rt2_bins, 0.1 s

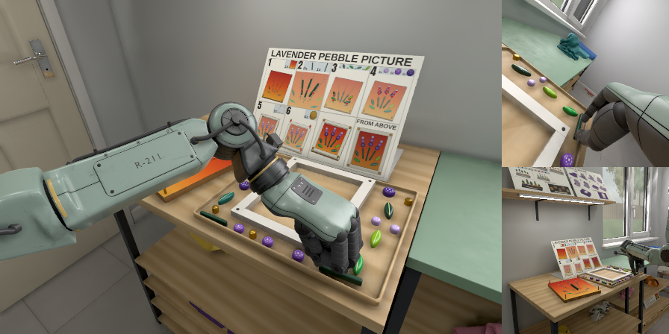R 383 -366 39, -3 -19 -98, -15 -97 19, 8, tips 20 37 149, 21 76 150, 8 52 89, -14 49 79. Base. Camera 50 -395 416, 77 37 -52, 40 -91 -6

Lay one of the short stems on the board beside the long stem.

0 128 128 130 134 128 128 235 128 128 128 128 128 128 128 128 128 128 128 128 128 128 128
